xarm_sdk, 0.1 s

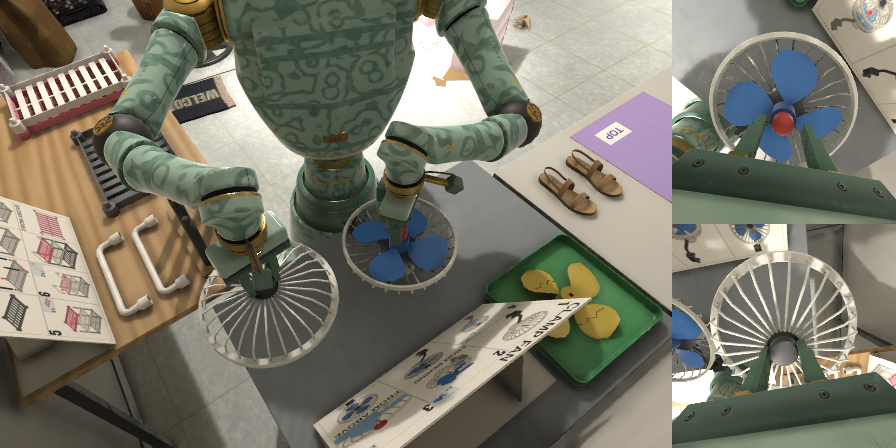R 563 -168 248, 0 0 -100, 50 -87 0, 36. L 441 91 173, -1 1 -100, 86 -50 -1, 49. Base. Camera 948 -54 875, -61 3 -79, 13 99 -7
right.set_servo_cartesian([562.7, -168.0, 247.8, 179.8, -0.1, 30.1])
right.set_gripper_position(279)
left.set_servo_cartesian([441.4, 91.2, 173.2, -179.4, -0.4, 59.7])
left.set_gripper_position(382)
base.move(0.0, 0.0, 0.0)

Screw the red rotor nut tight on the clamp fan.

right.set_servo_cartesian([556.7, -155.8, 248.2, 179.8, -0.1, 30.1])
right.set_gripper_position(204)
left.set_servo_cartesian([439.5, 100.1, 208.7, -179.8, -0.1, 61.7])
base.move(-0.2, 0.1, 0.0)
